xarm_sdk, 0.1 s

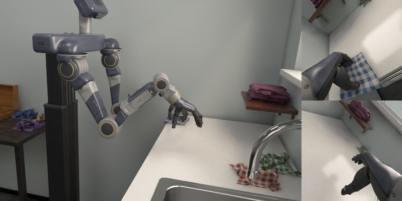R 580 -106 1039, 7 4 -100, 91 42 8, 96, tips 15 -10 123, 21 104 125, 4 104 126, -12 104 121, -28 103 103. L 482 290 928, 0 2 -100, -100 1 0, 64, tips 15 -7 124, 21 -86 126, 4 -86 125, -13 -87 122, -28 -89 109. Base. Camera 690 -1249 1442, -23 94 -25, 97 25 5
right.set_servo_cartesian([579.7, -106.2, 1038.9, 175.1, -0.5, 114.7])
right.set_gripper_position(850)
right.move_thumb(14.7, -9.5, 123.4)
right.move_index(21.1, 103.6, 124.7)
right.move_middle(4.3, 103.5, 125.7)
right.move_ring(-12.1, 104.3, 121.4)
right.move_little(-28.0, 102.9, 103.0)
left.set_servo_cartesian([482.4, 290.0, 928.0, -180.0, 1.0, -90.4])
left.set_gripper_position(566)
left.move_thumb(14.5, -7.3, 124.3)
left.move_index(21.5, -86.2, 125.6)
left.move_middle(4.0, -86.4, 125.4)
left.move_ring(-12.7, -86.7, 121.8)
left.move_little(-27.6, -88.6, 109.1)
base.move(0.0, 0.0, 0.0)

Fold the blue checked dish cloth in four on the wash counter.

right.set_servo_cartesian([580.0, -106.2, 1038.7, 175.1, -0.5, 114.7])
right.move_thumb(14.8, -9.5, 123.8)
right.move_index(21.1, 103.1, 125.4)
right.move_middle(3.8, 103.7, 125.7)
right.move_ring(-12.1, 104.5, 121.4)
right.move_little(-27.9, 103.2, 103.4)
left.set_servo_cartesian([479.2, 291.6, 925.2, -180.8, 1.0, -90.3])
left.set_gripper_position(562)
left.move_thumb(15.1, -7.3, 124.3)
left.move_index(21.9, -85.3, 125.6)
left.move_middle(4.1, -85.4, 125.5)
left.move_ring(-12.7, -86.6, 121.7)
left.move_little(-27.5, -88.8, 109.0)
base.move(-0.1, 0.0, 0.0)
